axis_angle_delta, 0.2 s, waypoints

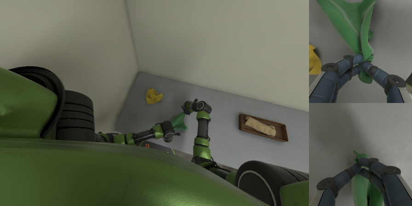R 477 -128 922, 7 1 -100, -41 -91 -4, 0, tips 0 -7 146, 12 5 147, -12 4 147. L 281 -30 920, 47 1 -88, -84 -30 -45, 0, tips 0 9 145, 12 -4 147, -12 -4 146. Base. Head 18 66. Camera 89 18 1804, 39 13 -91, 30 -95 0

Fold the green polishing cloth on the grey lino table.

right position: 0.3 -0.1 2.2; rotation: 0.00 -0.36 -0.93 4.3; thumb: 0.0 0.9 -0.4; index: 0.0 -0.8 -0.3; middle: 0.0 -0.7 -0.3
left position: 1.1 1.5 2.3; rotation: -0.41 0.04 0.91 6.6; thumb: 0.0 -0.8 -0.3; index: 0.0 0.7 -0.3; middle: 0.0 0.6 -0.3
base: 0.0 0.0 0.0
